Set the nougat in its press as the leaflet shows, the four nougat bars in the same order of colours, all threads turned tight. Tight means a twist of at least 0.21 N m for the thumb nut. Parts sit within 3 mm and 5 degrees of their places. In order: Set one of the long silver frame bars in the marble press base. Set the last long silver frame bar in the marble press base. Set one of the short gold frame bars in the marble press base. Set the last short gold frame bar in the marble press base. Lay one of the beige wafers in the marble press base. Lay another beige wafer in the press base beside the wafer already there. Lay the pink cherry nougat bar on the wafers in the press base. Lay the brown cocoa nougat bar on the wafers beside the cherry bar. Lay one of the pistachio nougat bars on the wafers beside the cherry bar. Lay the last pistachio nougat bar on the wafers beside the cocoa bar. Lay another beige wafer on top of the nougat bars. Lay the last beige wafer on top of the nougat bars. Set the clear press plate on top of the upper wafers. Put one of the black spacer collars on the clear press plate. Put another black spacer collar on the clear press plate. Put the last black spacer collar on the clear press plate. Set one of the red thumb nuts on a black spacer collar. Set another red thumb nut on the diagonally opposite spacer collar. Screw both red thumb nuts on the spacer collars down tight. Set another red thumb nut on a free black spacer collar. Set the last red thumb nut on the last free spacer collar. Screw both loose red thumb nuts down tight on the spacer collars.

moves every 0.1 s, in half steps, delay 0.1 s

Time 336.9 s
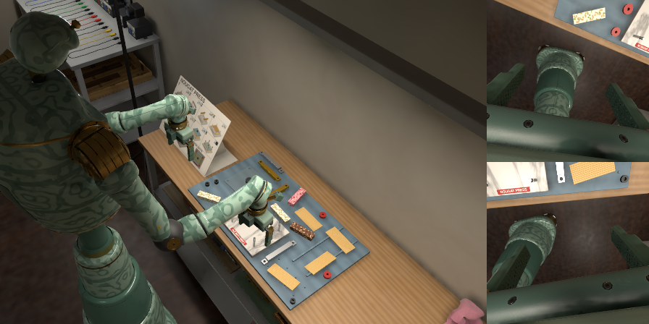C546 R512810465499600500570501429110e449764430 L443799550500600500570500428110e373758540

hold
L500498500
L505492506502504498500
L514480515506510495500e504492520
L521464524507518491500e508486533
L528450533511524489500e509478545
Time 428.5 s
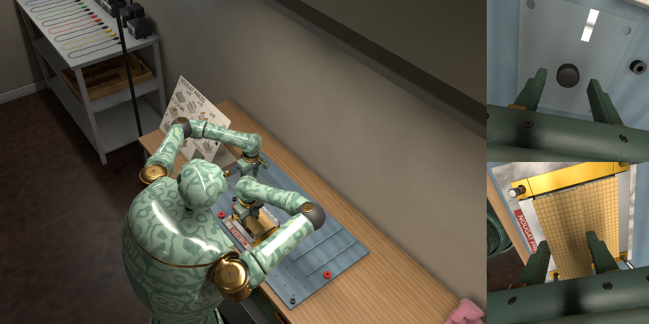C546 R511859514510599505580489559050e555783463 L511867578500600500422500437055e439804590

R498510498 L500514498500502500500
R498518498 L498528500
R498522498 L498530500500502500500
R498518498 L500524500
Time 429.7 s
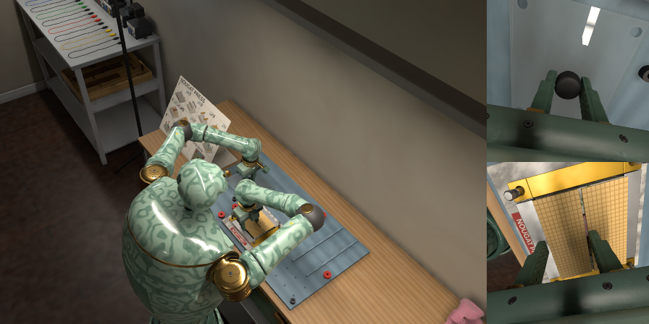C546 R511864514509599505580489559056e555786464 L511874578500600500421500439031e440807589

hold
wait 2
R500478500 L498476498
R502458496500502500483 L500450496
R513446472500510502500 L502410482
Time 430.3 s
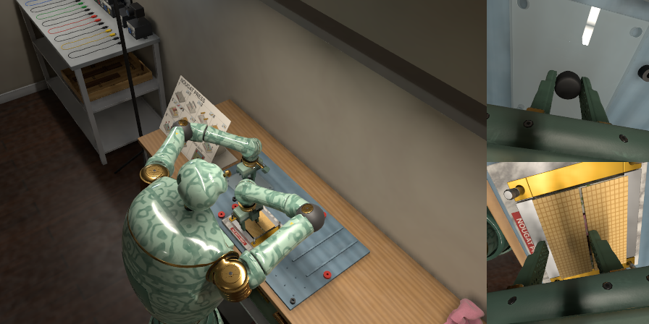C546 R511863514509599505580489559056e555785464 L510873578499600500421499439031e440806589

R526448443498522504500 L502384462
R542464409497534506500 L506382431
R554486385495544507500 L509402402500502500500
R560506373493550509500 L511428378
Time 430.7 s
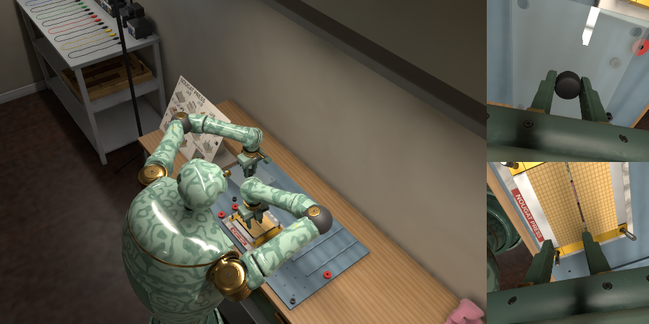C546 R516853504508600504588492547039e560776452 L511852571500600500421500438031e441795589

R560516371493552509500 L511452364500502500500
R560524371491550507500 L510480356498504500500
R560528373490550505500 L510500356
R561532375490550505500 L511524362
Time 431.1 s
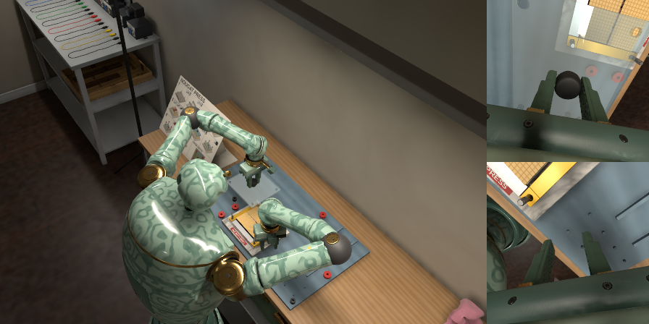C546 R529855478502600498599498513039e569776425 L514841544500600500420500440031e453785584

R559534375488550503500 L510540374500502500500
R557536377488548503500e480556351 L506548411
R552534386488544501500e466570357 L503544453e529516485
R539528411490534501500e464562393 L500526482e513512493
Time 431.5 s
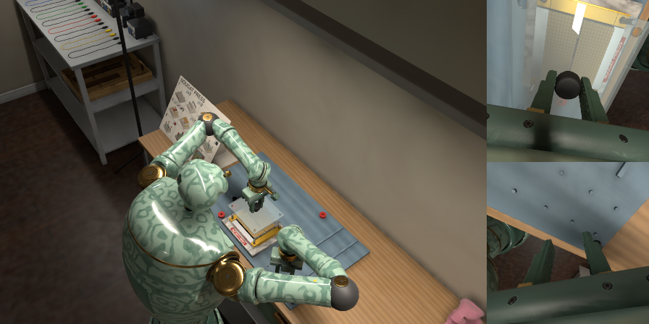C546 R542862452496600491597502477039e569784393 L516849519500600501419500441031e470785575

R526518441492524499500e472538433
R515512470e487520469
Re497506490
hold
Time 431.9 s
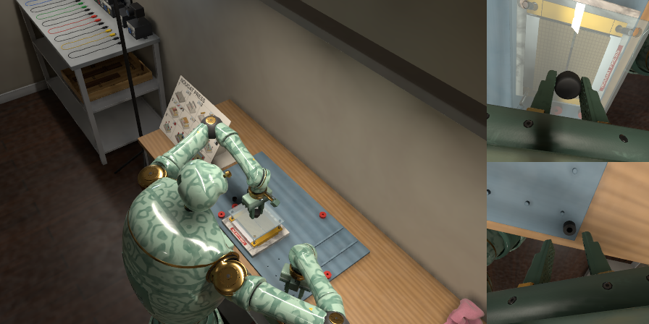C546 R548867439494599488592501460039e563793376 L516852517500600500419500441031e472787574

R498498498
hold
L498504502
L498508502500502500500
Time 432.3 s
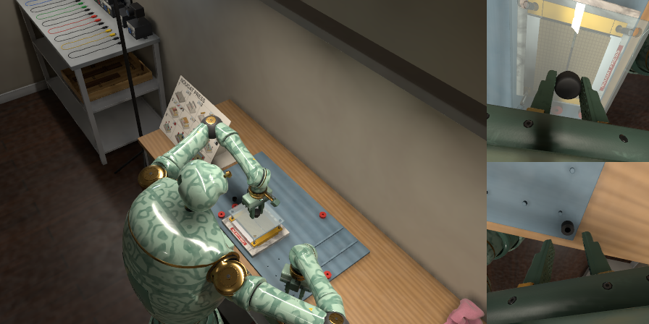C546 R548867438494599487592500460039e563793376 L516852517500600500419500441031e472787574

L498508502
L498508500
hold
hold
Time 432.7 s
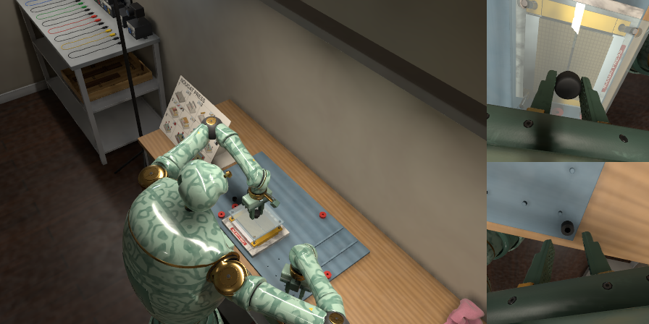C546 R549867438494599487592500460039e563793376 L516854518500600500419500442031e472789574

hold
L500512500
L500526500
L498528500
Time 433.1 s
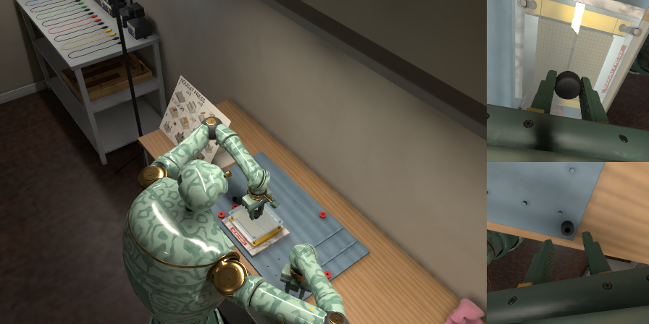C546 R548867438494599487592500460039e563793376 L516856518500600500419500442031e472790574

L498522500
L498512498
hold
hold
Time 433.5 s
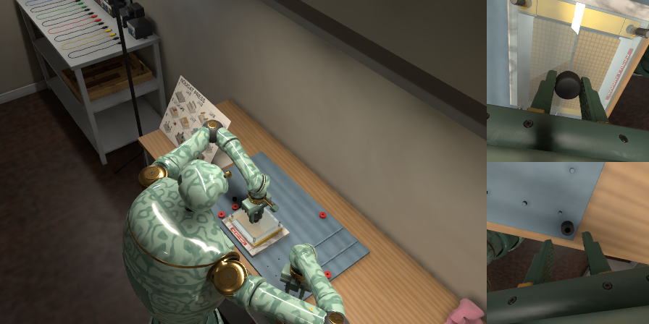C546 R548867438494599487592500460039e563793376 L516861518500600500419500442031e472793574

L500500500500500500518
hold
hold
hold
